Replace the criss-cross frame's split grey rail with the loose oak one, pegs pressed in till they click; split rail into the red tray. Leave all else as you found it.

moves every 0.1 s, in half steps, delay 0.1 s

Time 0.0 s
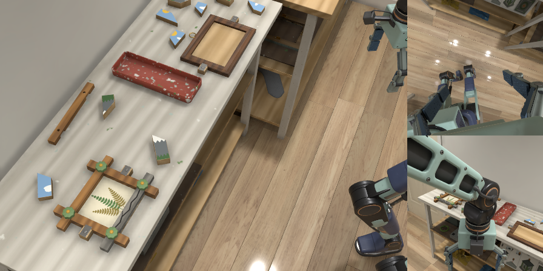C554 R626735471500600501487499599138e687620425

hold
B502500500
B509501500
B518503500
B527504500
B534504500
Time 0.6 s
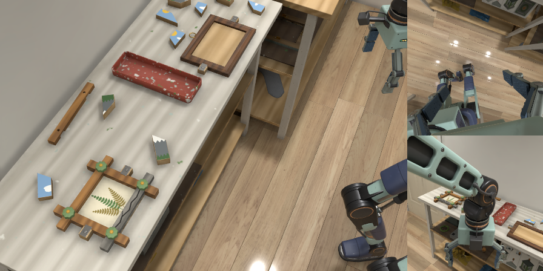C554 R619735469499600501487499599138e680620423

B542505500
B549507500
B554508499
B560508499
B564508500
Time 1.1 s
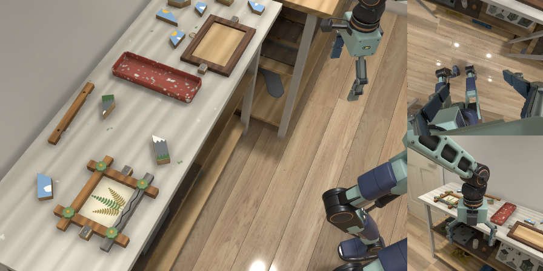C554 R593735462499600501487499599138e653620416

B566509500
B568509500
B568509499
B568509499
B565509500
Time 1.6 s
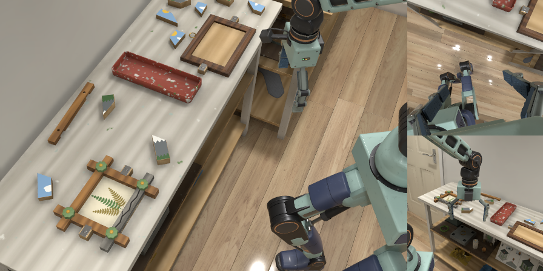C554 R556735453500600501487499599138e617620406

B563509500
B559508500
B555507500
B548506500
B542506499
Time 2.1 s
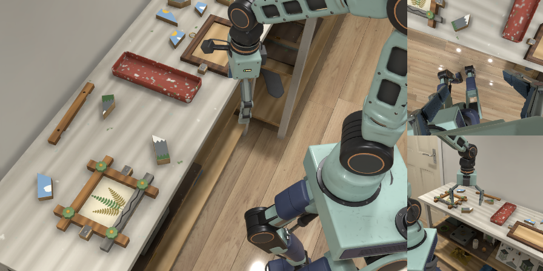C554 R525735444500600501487499599138e586620397

B535505499
B527504500
B518502500
B509501500
hold
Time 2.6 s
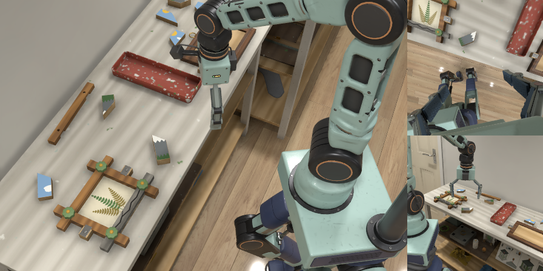C554 R513735441500600501488499599138e574620394

hold
hold
hold
hold
R488504503500498500460
R470508509500494500460
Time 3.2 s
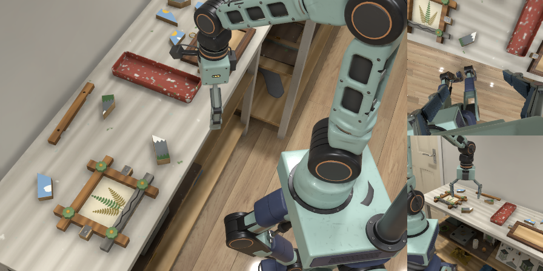C554 R513735441500600501487499599138e572620394

R445514516502484501460
R426518520505472504460
R415522524505466504460
R413524526505464504460
R409524528504464506460
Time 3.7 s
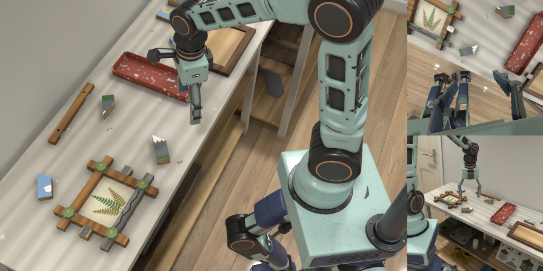C554 R495739446498600503466497594083e553624399

R410524527506464507460
R411524525506464507471
R408522526506462507500
R409522528504464506500
R410522527505464504500
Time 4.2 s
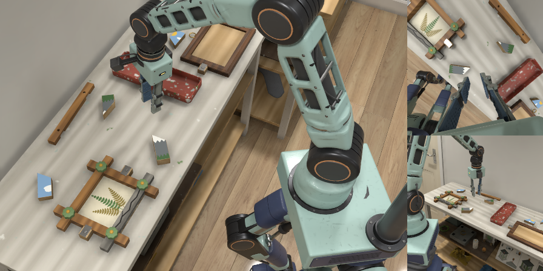C554 R470746453492600505436491576032e534632406

R411522525507464505500
R412522527506464507500
R412524527506464507500
R412526527506464507500
R408528526504468506500
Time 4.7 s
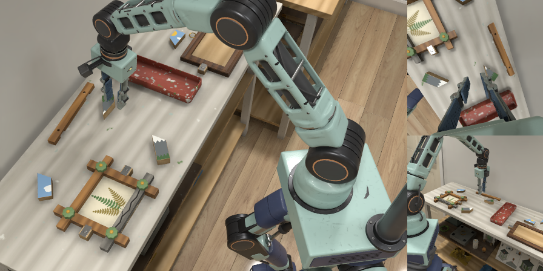C554 R446753461487599506414486549032e519645415

R409532530504474506500
R411536529503486503500
R416538527501496503500
R433538523
R453536519
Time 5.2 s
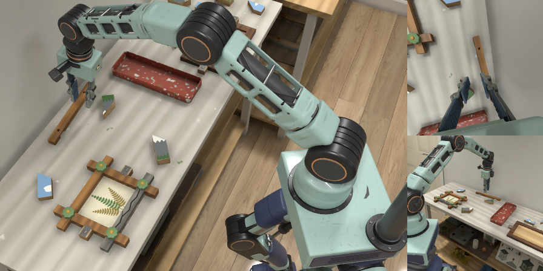C554 R422762468485599506408484535032e505668423

R471530511
R482522507
R491510505
hold
hold
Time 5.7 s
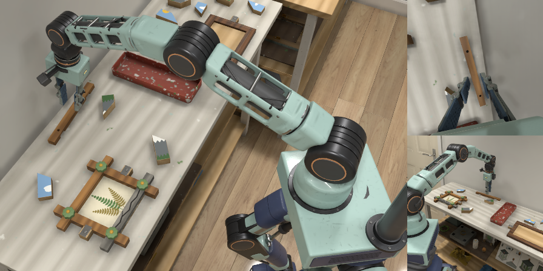C554 R416768471484599506408483535032e501675425

hold
R499512497
R500522496
R499530497
R496530498
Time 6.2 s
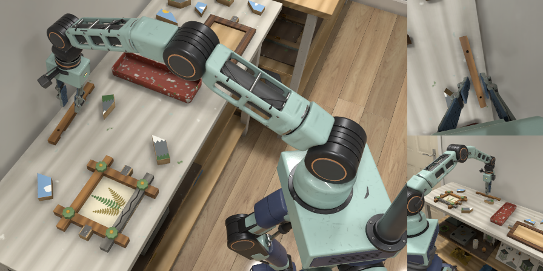C554 R416771470484598506408483535032e501677425

R496526500
R497518501
R499510502
hold
hold
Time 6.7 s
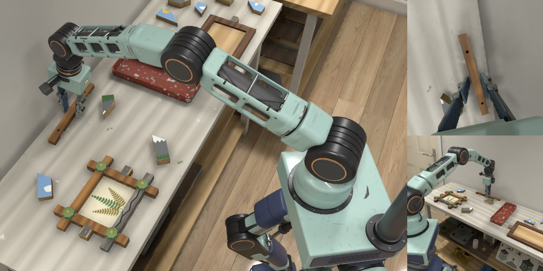C554 R416777470484599506408483535032e500680426

hold
R500500500500500500467
hold
hold
hold
hold
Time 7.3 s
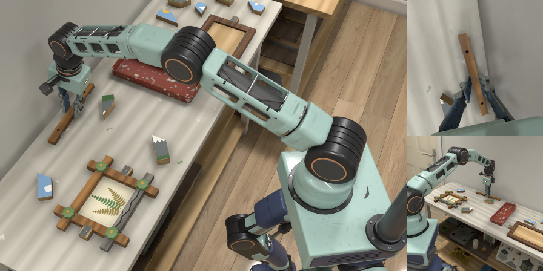C554 R415776470484598506408483535022e500679426

hold
R501494498
R503484499
R505470498
R510460498
